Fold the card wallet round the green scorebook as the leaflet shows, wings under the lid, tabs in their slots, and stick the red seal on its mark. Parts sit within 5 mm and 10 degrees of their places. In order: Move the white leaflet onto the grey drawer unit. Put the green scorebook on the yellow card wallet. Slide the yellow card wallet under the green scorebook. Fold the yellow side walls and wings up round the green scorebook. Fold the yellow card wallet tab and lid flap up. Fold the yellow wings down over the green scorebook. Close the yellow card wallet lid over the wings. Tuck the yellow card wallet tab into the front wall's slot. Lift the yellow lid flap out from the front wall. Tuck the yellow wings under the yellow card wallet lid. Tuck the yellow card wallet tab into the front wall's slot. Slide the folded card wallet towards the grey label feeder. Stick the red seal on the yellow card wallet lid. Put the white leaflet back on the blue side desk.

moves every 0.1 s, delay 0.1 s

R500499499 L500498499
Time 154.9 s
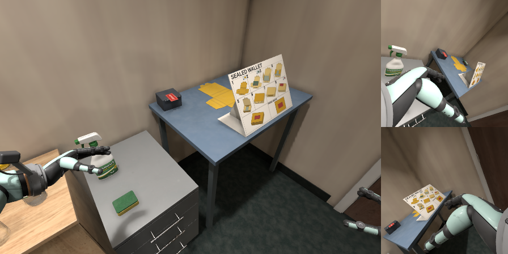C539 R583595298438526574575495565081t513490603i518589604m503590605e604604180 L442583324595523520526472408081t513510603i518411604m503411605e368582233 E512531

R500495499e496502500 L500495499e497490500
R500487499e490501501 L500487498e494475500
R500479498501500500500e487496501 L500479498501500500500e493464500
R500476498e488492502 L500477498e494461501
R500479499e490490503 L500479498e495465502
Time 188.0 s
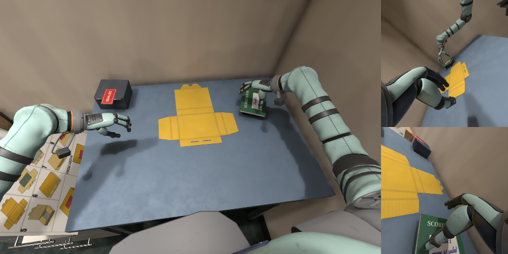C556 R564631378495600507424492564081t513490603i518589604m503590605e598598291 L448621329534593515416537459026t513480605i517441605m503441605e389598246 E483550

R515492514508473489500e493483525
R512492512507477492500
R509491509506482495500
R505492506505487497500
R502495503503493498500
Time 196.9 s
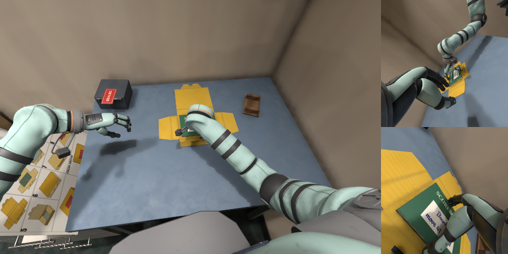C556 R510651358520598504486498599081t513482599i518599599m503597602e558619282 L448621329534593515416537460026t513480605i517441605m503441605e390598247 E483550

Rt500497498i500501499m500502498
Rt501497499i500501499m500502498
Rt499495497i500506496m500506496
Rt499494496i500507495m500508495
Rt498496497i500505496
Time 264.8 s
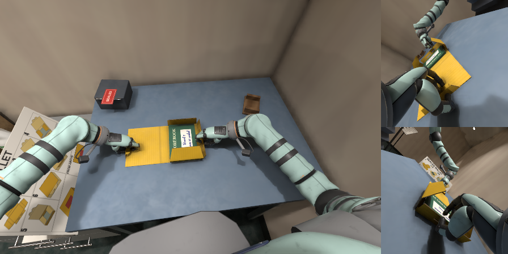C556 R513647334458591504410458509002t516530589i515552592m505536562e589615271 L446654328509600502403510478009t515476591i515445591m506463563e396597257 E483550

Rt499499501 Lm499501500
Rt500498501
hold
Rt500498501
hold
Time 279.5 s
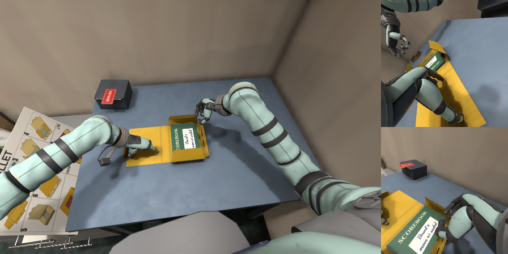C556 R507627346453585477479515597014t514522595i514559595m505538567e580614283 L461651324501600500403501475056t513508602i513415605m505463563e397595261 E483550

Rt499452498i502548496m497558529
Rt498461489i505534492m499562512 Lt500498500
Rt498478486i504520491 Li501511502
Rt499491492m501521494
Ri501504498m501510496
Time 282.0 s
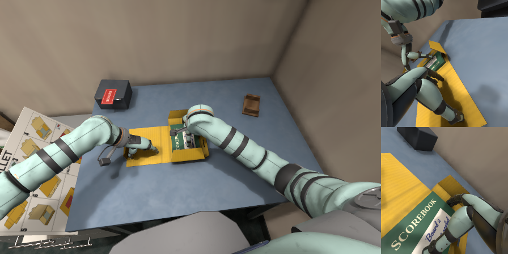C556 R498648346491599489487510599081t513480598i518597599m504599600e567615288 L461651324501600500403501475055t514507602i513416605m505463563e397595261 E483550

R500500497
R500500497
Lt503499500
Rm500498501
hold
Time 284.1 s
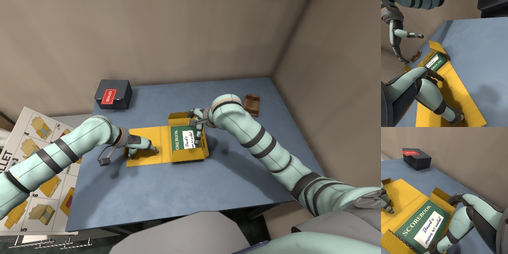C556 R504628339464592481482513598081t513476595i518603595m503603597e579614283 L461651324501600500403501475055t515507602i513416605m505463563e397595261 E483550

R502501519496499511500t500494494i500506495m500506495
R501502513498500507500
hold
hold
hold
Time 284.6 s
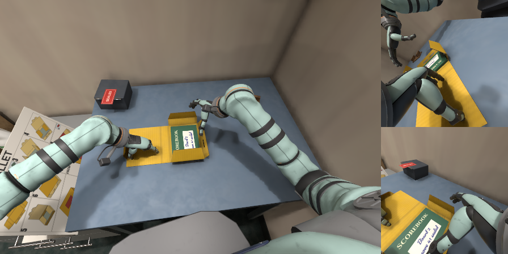C556 R505628345453585477479515597081t512469589i518609590m503610591e580614284 L461651324501600500403501475055t515507602i513416605m505463563e397595261 E483550

hold
hold
R494498490506502498500 Li500510502
R488498480511505497500
R481502472513506497500
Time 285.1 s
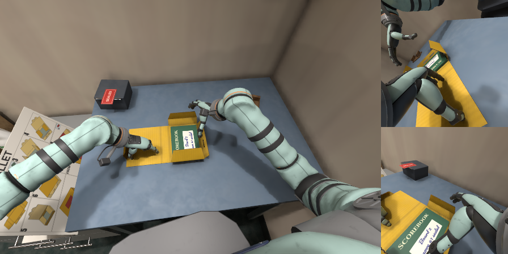C556 R503628341454588486483507598081t513469589i518609590m503610591e578616279 L461651324501600500403501475055t515507602i513416605m505463563e397595261 E483550

R476509468513506497500
R477519471513506497500
R480528478513506497500
R486534487513506497500
R491536495513506498500
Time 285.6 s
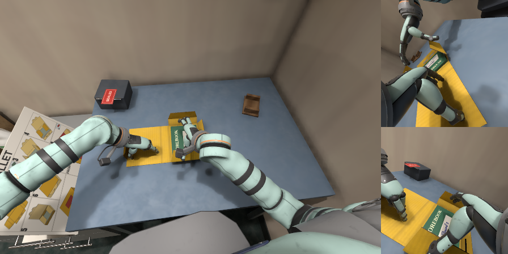C556 R492640330459590513495483598081t513469589i518609590m503610591e571624261 L461651324501600500403501475055t515507602i513416605m505463563e397595261 E483550

R495524502508503499500
R498509507
R500501509e500499510
R499498508e500499510
R499496508
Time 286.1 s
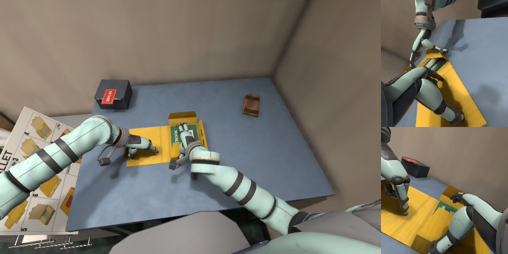C556 R490646333461590521497476597081t513469589i518609590m503610591e570624261 L461651324501600500403501475055t515507602i513416605m505463563e397595261 E483550

R500496508
R500497506
R499499505
hold
hold
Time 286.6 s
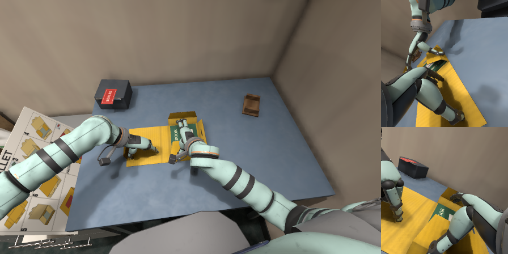C556 R490646336461590521497476597081t513469589i518609590m503610591e570624264 L461651324501600500403501475055t515507602i513416605m505463563e397595261 E483550

Li501510502
hold
R500499500
hold
R500499501
R499499502
R499499503
R499499503t500500501
hold
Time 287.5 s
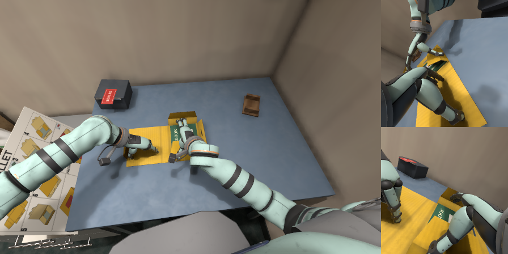C556 R490646337461590521497476597081t513469589i518609590m503610591e569624265 L461651324501600500403501474055t515507602i513416605m505463563e397595261 E483550

hold
R501497496
R501496491t499500500
R502493486
R504489483t498500500
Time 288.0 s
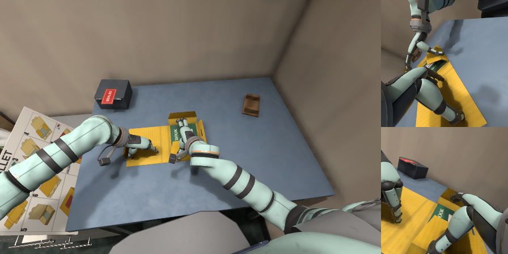C556 R490645335461590521497476597081t512469590i518609590m503610591e570624261 L461651324501600500403501474055t515507602i513416605m505463563e397595261 E483550

R508481490496499500500t500500499e507498499
R513472502491496502500e509495515
R517472515488494503500t501500500e511492527
R519480524486493502500t501500500
R518485527486493502500
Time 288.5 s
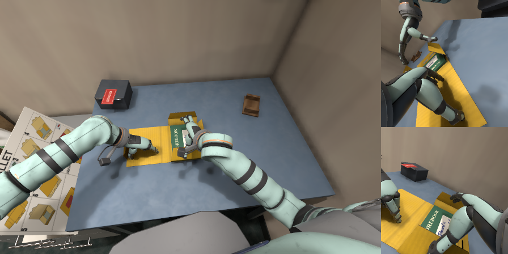C556 R497634335457590505491490599081t512469589i518609590m503610591e575621270 L461651324501600500403501474055t515507602i513416605m505463563e397595261 E483550

R516488525487493503500
R513490520487494503500 Lt501499500
R510491514487494503500
R506494508491496502500
Lt500499500i500510501
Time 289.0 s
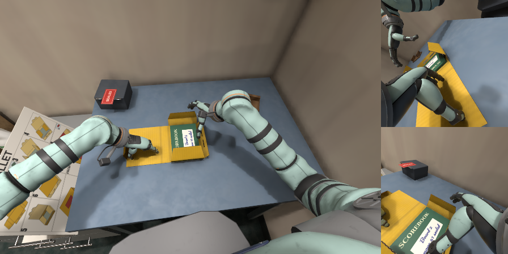C556 R504628345454586478479513597081t513469589i518609590m503610591e580613284 L461651324501600500403501474055t516507602i513416605m505463563e397595261 E483550

R500498500
R500498499500500500500
Li500510502
R499499499
hold
R499502502
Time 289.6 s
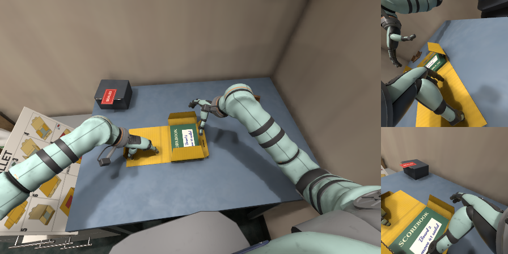C556 R505628346454585477479515597081t513469589i518609590m503610591e580613285 L461651324501600500403501475055t515507602i513416605m505463563e397595261 E483550

R498508507
R497514508
R498518504
R500516493498499500500
R504508478494497499500
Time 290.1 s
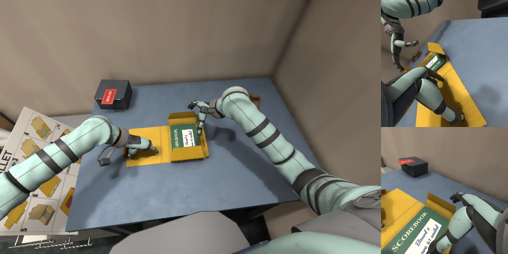C556 R504635348454585476478516596081t513469589i518609590m503610591e579614283 L461651324501600500403501475055t515507602i513416605m505463563e397595261 E483550

R506503470493496499500
R505503472495497500500
R503505479500500501500 Li501510502
R499508488506504503500
R496509494511507504500
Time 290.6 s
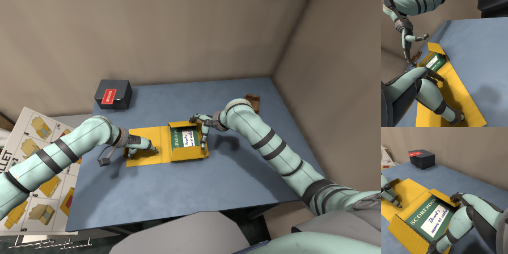C556 R506638335454584471476520595081t513469589i518609590m504611591e583617274 L461651324501600500403501475055t515507602i513417605m505463563e397595261 E483550

R495510496513508505500
R495509501511507506500
R496508512506505509500
R499506516503503509500t500503503i500499501m500498501
R501502510501502506500t500505504i500497502
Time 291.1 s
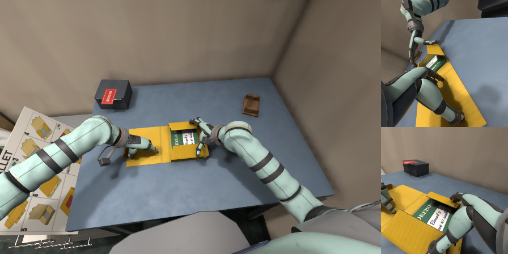C556 R504644338441580491486501599081t513469589i518609590m504610591e581621264 L461651324501600500403501474055t515507602i513416605m505463563e397595261 E483550

R503499503500501504500
R503498500500501503500m499498501
R503498501500501503500t499502502i500499501
R503499501500500503500t499503502i500498501m499498501
R503499500500500503500t499504503i500497502m500498502
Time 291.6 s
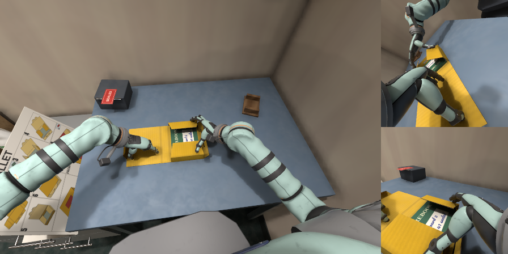C556 R505643340435576492488499599081t513474593i518606592m504608592e583620263 L461651324501600500403501474055t515507602i513416605m505463563e397595261 E483550

R503499500500501503500t500505503i500497502m500497502
Rt499505503i500497502
R500499500500500501500t499506503i500496502m499496502
R500499500t499506503i500496502m499496502
Rt500506503i500496502m499496502
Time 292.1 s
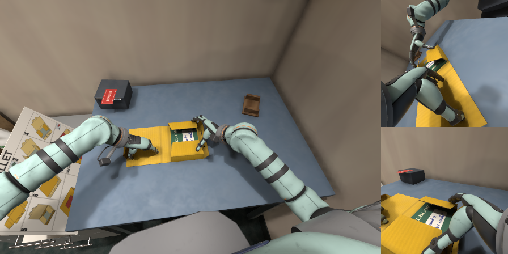C556 R506643341432573493488499599081t513480597i517601595m504605594e584620262 L461651324501600500403501474055t515507602i513416605m505463563e397595261 E483550

Rt500506503i500496502m499496502
Rt500507503i500496502m499496502
Rt500508503i500495503m499495503 L498502499
Rt500509503i500494503m500494503 L498491499
Rt500509503i500494503m500494503 L495480499t499501501
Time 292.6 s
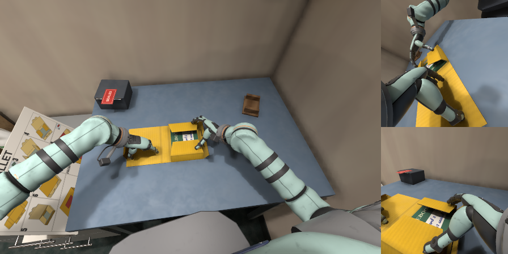C556 R506643341432573493488499599081t514489601i517595599m504600597e584620262 L461650324501600500403501474053t515507602i513419606m505463563e397594261 E483550

Rt500509503i500494503m500494503 L483474500500499500500t498503501i500496499
Rt500510502i500494503m500494503 L469476500501498498500t497503501i499488497
Rt499510502i500493503m500494503 L460484500501498498500i499487497
Rt499512501i500490503m499491504 L455492499500498498500t499501500
Rt499507500i500494502m499493503 L454498498500498497500i500496499
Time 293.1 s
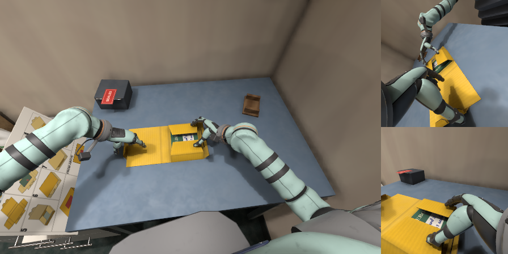C556 R506643340432573493488499599075t514502605i517585604m504594601e584620262 L446640324503600501404503472059t513510603i513413604m505463563e386588255 E483550

Rt499497499i500502500m499497501 L455503498501498497500
Rt499489498i500507498m499501500 L460507498501498498500
Rt499486498i500508498m499503500 L468509497501498498500
Rt499488498i500507498 L478509497501498498500
Rt499490498i500506499m499504500 L487509498500498498500
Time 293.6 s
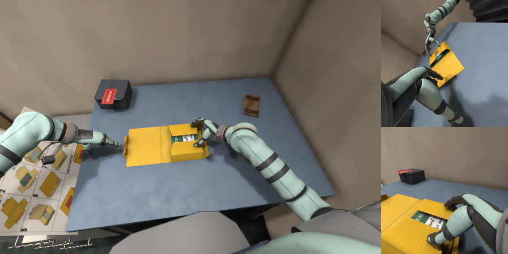C556 R506643340432573493488499599081t514496604i517588603m504591603e584620262 L425643323508600503406509468061t513510603i513411604m505463563e382589248 E483550

Rt499493498i500504499 L495505499
Rt499495498i500503499m499503499
Rt499496498
hold
Rt499498499i500501499
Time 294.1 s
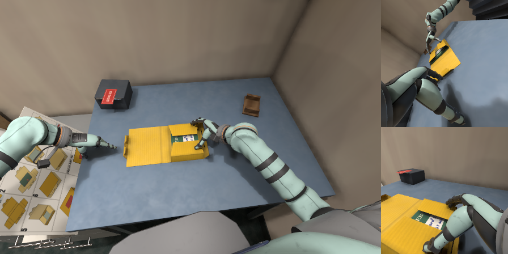C556 R506643340432573493488499599081t514486601i517593602m504594602e584620262 L423645323509600503406510467061t513510603i513411604m505463563e383589247 E483550

Rm499502500
Rt498499500
hold
L501498500
hold
L501499499
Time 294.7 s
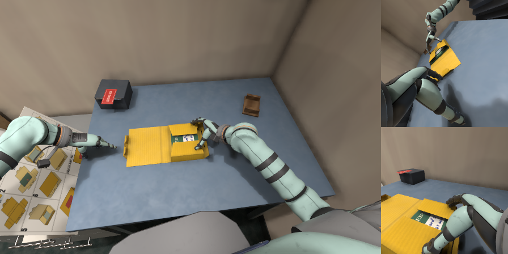C556 R506643340432573493488499599081t514485601i517594601m504595602e584620262 L423645323509600503406510467061t513510603i513411604m505463563e383589247 E483550

hold
Rt499499499 Lt503499501i500499500
Lt526482502i502492497m500500511
Lt547457492i505479488m498481535
Lt546434475i508473481m498439539
Lt517425462i507480484m499414512
Lt490440465m501431490
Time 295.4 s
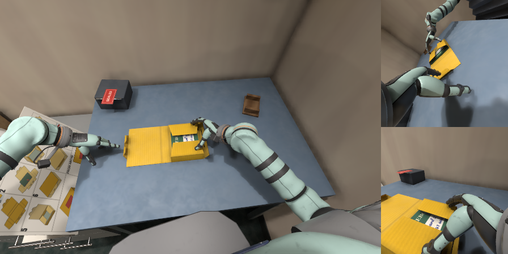C556 R506643340432573493488499599081t514484600i517594601m504595602e584620262 L423645323509600503406510467040t565460590i519389591m503427606e383589247 E483550

Lt480466480
Lt489490495i501497496m500488490
Lt497502505i502502502m500511508
Lt494509511i503509507m500561515
Lt486513514i502518512m501589486
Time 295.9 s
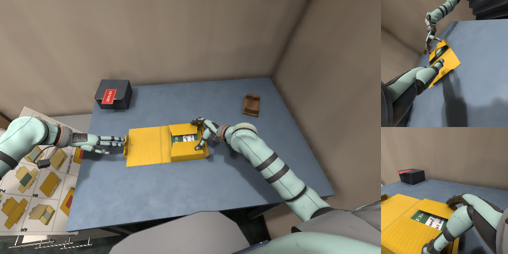C556 R506643340432573493488499599081t514484600i517594601m504595602e584620262 L423645323509600503406510467020t551418566i523386589m504383596e383589247 E483550

Lt478515511i502515509m501571454
Lt483510505i501510505m501532454
Lt490506502
Lt497502500i500501500
Lt500502500i500501500m500499495
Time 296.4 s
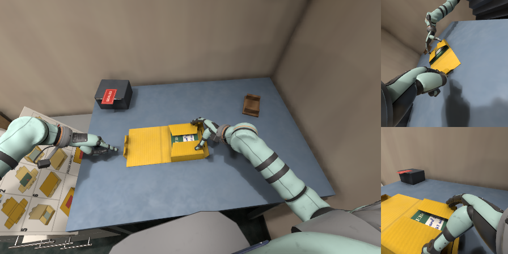C556 R506643340432573493488499599081t514484600i517594601m504595602e584620262 L423645323509600503406510467000t528433579i524408603m505467558e383589247 E483550

Rt498502501i500499501m499500500 L501501500501500498500i500499499
Rt498503501 L501507501503500493500
L500511501505500489500t499501500
Rt499501501 L500513501505500488500t499500500
Rt499499500m499501500 L501513502505500489500
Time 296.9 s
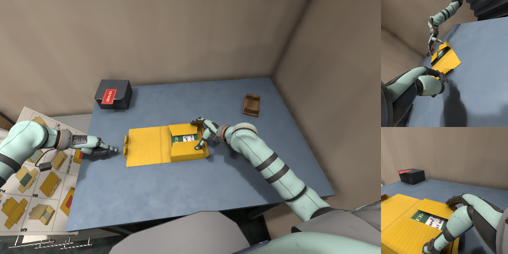C556 R506643340432573493488499599081t514486601i517593602m504594602e584620262 L423649324521597508408523468000t528435579i524411604m505466554e386595246 E483550

Ri500501500 L502513502504500489500
L503511502503499491500
Rt499499499i500501499 L506510501502499496500
L508507501
L509503500
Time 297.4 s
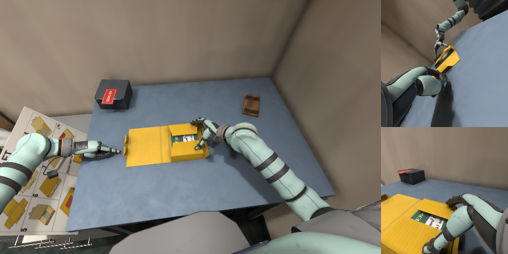C556 R506643340432573493488499599081t514485600i517594601m504595602e584620262 L426656325536592513413538469000t527434579i524411604m505466554e393601247 E483550

Rt499499500 L508500497
L508500494i501497498
L507500492i501497498
L506500490i501497497
L506499490
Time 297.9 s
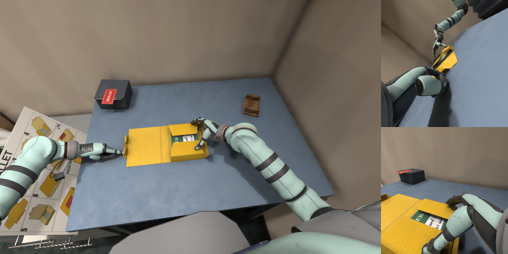C556 R506643340432573493488499599081t514484600i517595601m504595602e584620262 L429657323536592513413538469000t527434579i523409603m505466554e392602244 E483550

L507499492500501500500i502498497
L508499495i501499497
L511498498i501500498
L512492501
L510483504
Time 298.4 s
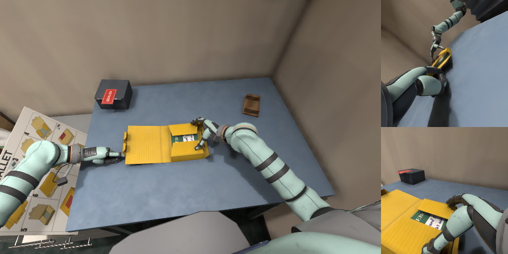C556 R506643340432573493488499599081t514484600i517595601m504595602e584620262 L434656321536593513413538469000t527434579i525408600m505466554e392603242 E483550

L507482503
L504489501
Li500500501
Li499500501
Li499500501
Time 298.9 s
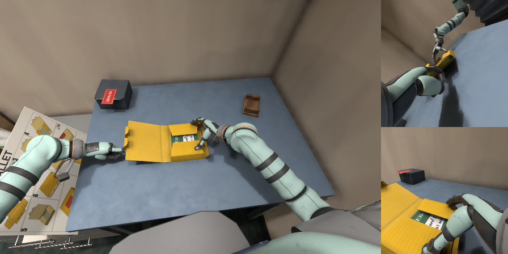C556 R506643340432573493488499599081t514484600i517595601m504595602e584620262 L436651322536593513413538469000t527434579i525408600m505466554e390601242 E483550

Li499500501
L503491500501500498500
L507479501501500496500i499501501
L513472501502500494500i500501501
L517472501502500493500i500501501e497497500
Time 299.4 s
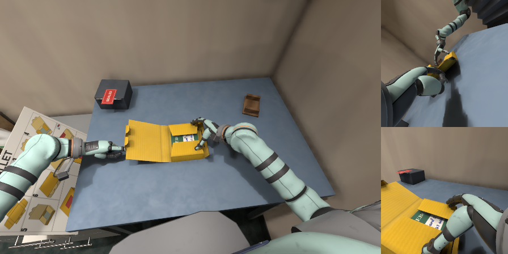C556 R506643340432573493488499599081t514484600i517595601m504595602e584620262 L438645322539591514414542470000t527434579i524409602m505466554e389601242 E483550

L521474502502500495500e497496503
L526474503i500499500
L529476503i500498500
L531479503i501497499
L532483503499500502500
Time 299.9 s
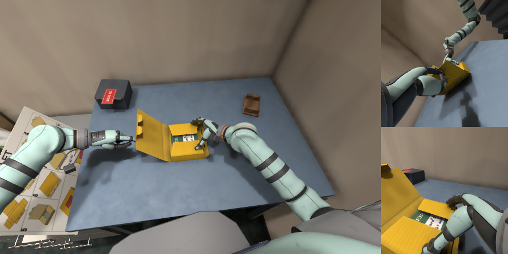C556 R506643340432573493488499599081t514484600i517595601m504595602e584620262 L452632324544588516417547471000t527434579i524408602m505466554e389598245 E483550

L531486504498500506500i501498499
L533486504497500508500
L538485504497500508500
L541488504498500506500i500499500
L542495505
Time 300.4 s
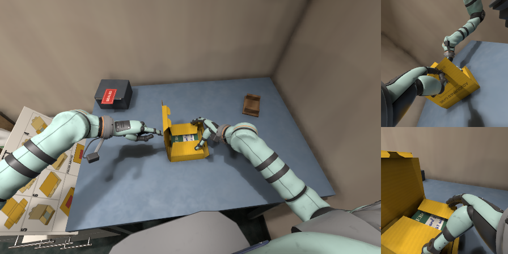C556 R506643340432573493488499599081t514484600i517595601m504595602e584620262 L471625326533593512412536469000t527434579i525407602m505466554e393592259 E483550

L537502504500500502500
L529505503499500504500i500498499
L523507502498500506500
L519510502498500506500
L513507501499500505500
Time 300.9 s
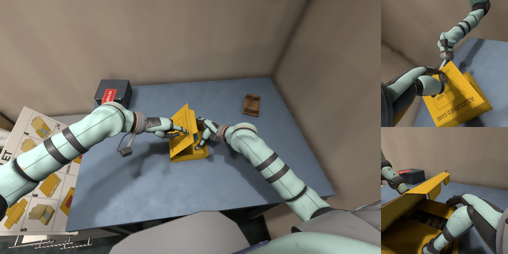C556 R506643340432573493488499599081t514484600i517595601m505595602e584620262 L488628329526596509409528468000t527434579i525406601m505466554e404592269 E483550

L506502500i499500500
hold
Li499501500
Li500501500
Li500502500
L499499499
Li500502501
